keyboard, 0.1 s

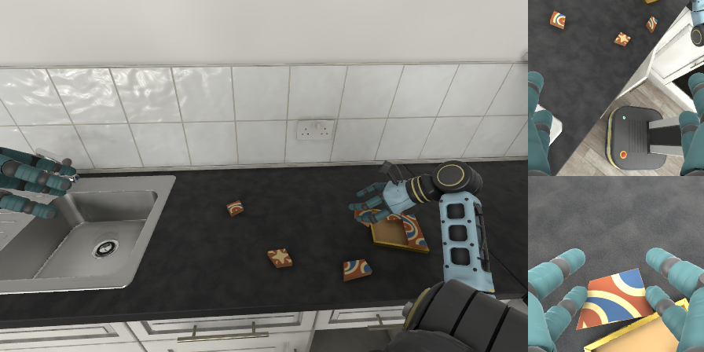R 266 439 482, -58 70 42, 59 1 81, 48, tips 19 -32 131, 19 32 131, -19 34 131, -19 -33 131. L -299 211 270, 72 63 28, 59 -34 -73, 112, tips 19 66 131, 19 -66 131, -19 -66 131, -19 66 131. Base. Camera 520, 0 58 82, 100 0 0

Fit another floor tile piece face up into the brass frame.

R> d13 f3 w6 q2
